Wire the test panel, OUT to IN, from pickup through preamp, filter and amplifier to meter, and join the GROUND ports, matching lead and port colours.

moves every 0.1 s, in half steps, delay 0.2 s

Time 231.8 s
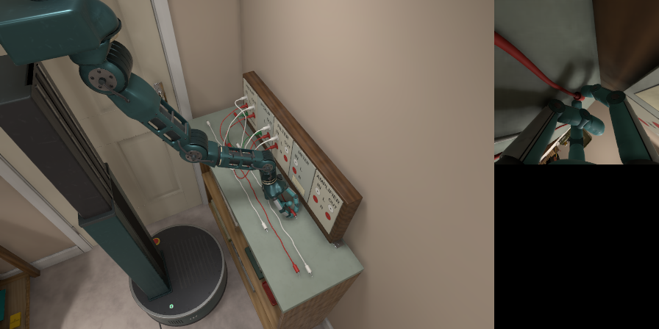C550 R540749397558562448546422458026t500530606i515508653m485509653e456671415

Ri497498499m505497499
Ri496498500m506497499
Ri489494498m512493497
Ri481489488m520489487
Rm520489487
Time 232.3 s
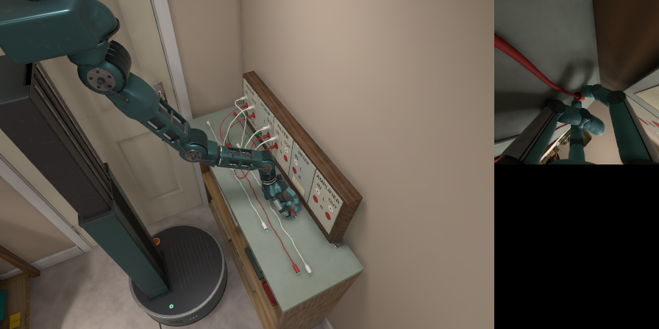C550 R540749397559561447545421459026t500530606i514508653m485509653e456671415

Ri483490488m518490488
R493518499m518490489
Ri484491490
hold
hold
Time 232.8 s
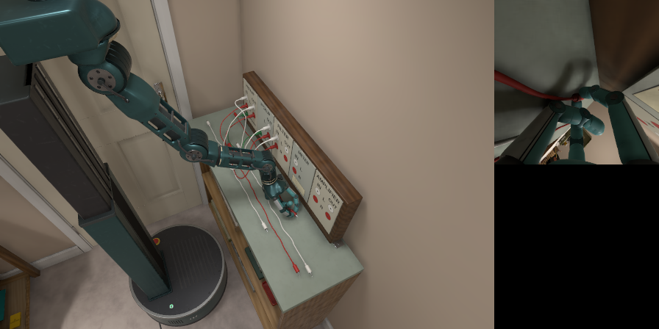C550 R541749397559561448545421459022t500530606i512507651m487507652e456671415

Rt500500499
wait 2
R493514499
R493508499
R493504499t500500501
R493498499
R493488499
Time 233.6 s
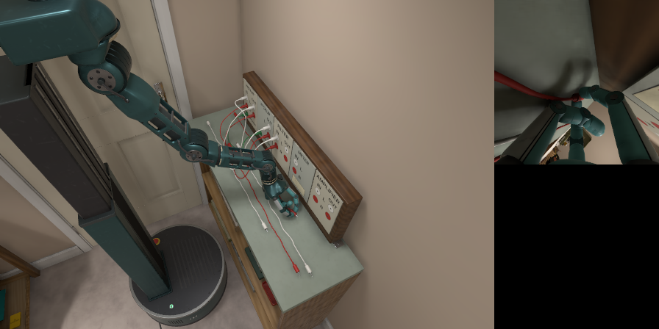C550 R541749397559562448546421458021t500530605i511507651m487507652e456671415

R496480500
R500484500
R500494500t500500499
hold
hold
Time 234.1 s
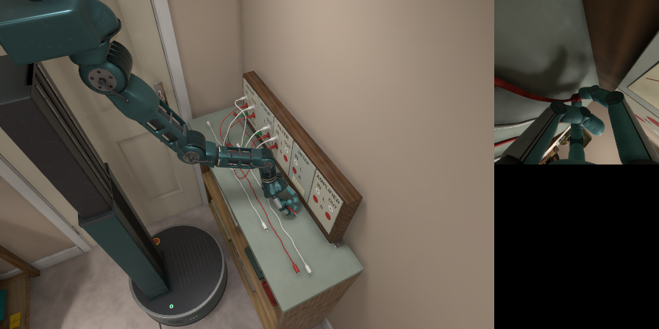C550 R540747397558563448547422458021t500529606i511506650m487507652e454673414

R499482492497502497500
R494460483492504493500
R492434473486506489500
R494418461483506486500
R500406447481506482500
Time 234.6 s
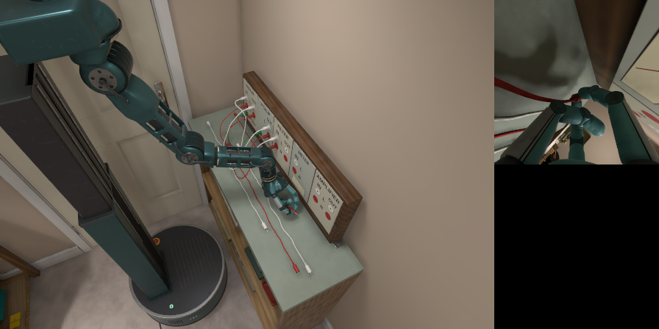C550 R539741395559559445544420460021t500530605i511506650m487507652e449675414

R509404432481506482500
R522410418484506483500
R529416404484504485500
R536418396484502485500
R538420395484502485500
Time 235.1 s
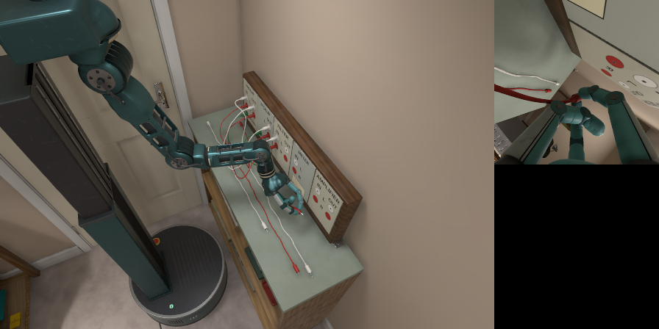C550 R541719381563543435531410470021t500529606i511506650m487507652e444677411

R538420395484502485500
R537422393485502487500
R538422395485502487500
R538420395487502486500
R536420396487502486500
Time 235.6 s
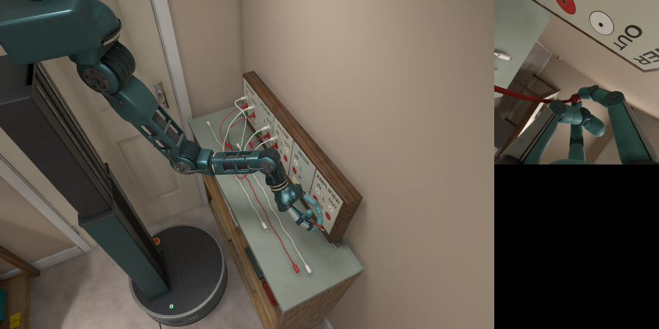C550 R551698353566526430519404482021t500530605i510506650m487507652e451673404

R536416400485502487500
R535406407484500485500
R534398419484500485500
R531388431484500483500
R528380446482500484500
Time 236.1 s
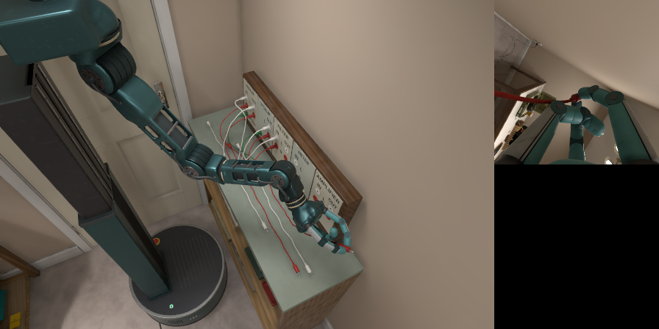C550 R560676327568509427507400494021t500529606i510506650m487507652e462665392

R525372463482498484500
R521368479482498484500
R518370487483498481500
R516376491484498483500
R512386492484498485500
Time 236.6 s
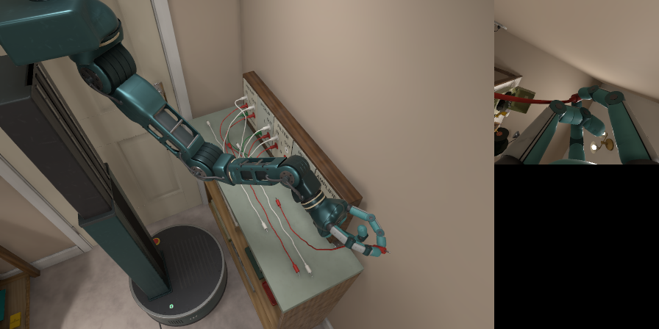C550 R568641314568486428491401511021t500530605i510506650m487507652e472654384

R508400494485498487500
R505416496488498488500
R505424496489500490500
R503434497490500492500
R504442498491500491500
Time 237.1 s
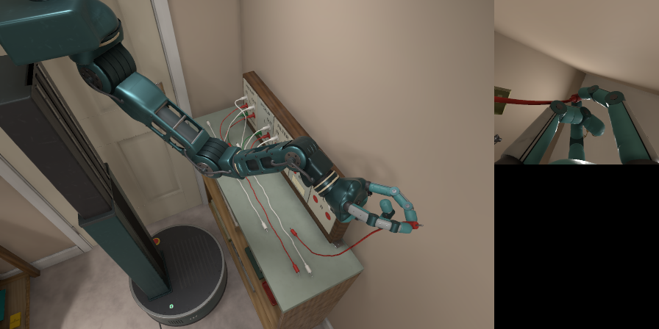C550 R570616312567470432479405521021t500529606i510506650m487507652e476648381

R501446497491500491500
R501446497491500491500
R501452497492500493500
R502460499493500494500
R500476500
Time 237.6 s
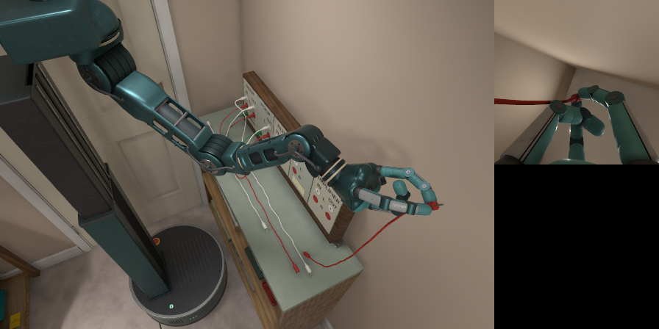C550 R571599312563459435471409530021t500530605i510506650m487507652e480642379

R500490500
hold
hold
hold
R492500521499498498500
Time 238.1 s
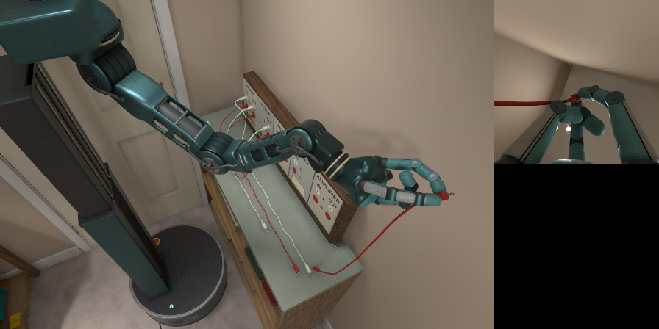C550 R571594311563456436470410532021t500529606i510506650m487507652e481641378

R482500543498498496500
R472498574496496495500
R460494597493494494500
R452496618492492493500
R447502627492494493500
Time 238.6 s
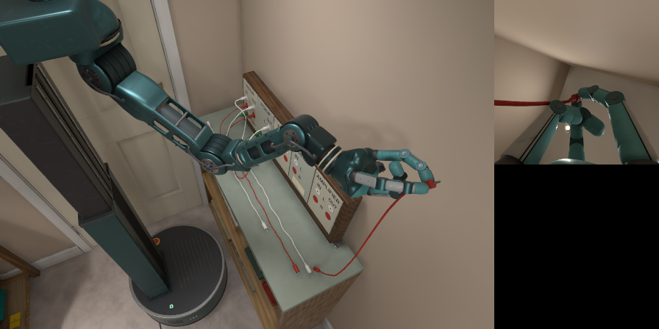C550 R568594319563454437467411533021t500530605i510506650m487507652e479646382

R445512630495496494500
R441522627496496495500
R438532625
R437540623
R437548623
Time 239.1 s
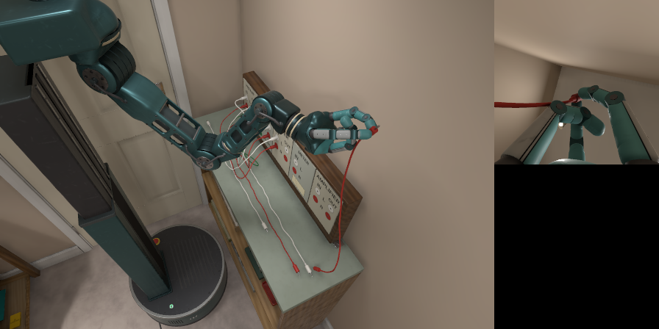C550 R553597354564448444461415535021t500529606i510506650m487507652e466664403

R438552620502502499500
R438560616503502501500
R441570612503500503500
R443578607504500505500
R446584603505500506500
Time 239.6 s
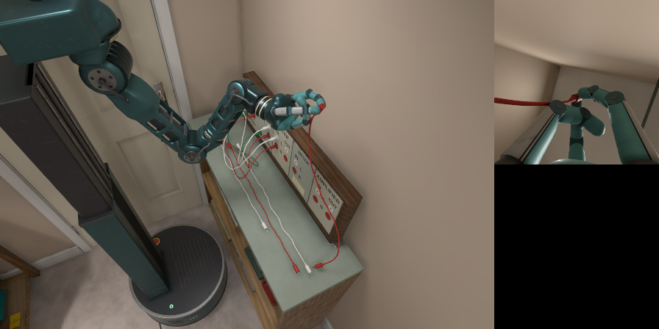C550 R537610385564449443462414534021t500530605i510506650m487507652e448675417

R447590601508500507500
R450596599509500509500
R460602592509500511500
R470610588510500513500
R477616581512498517500
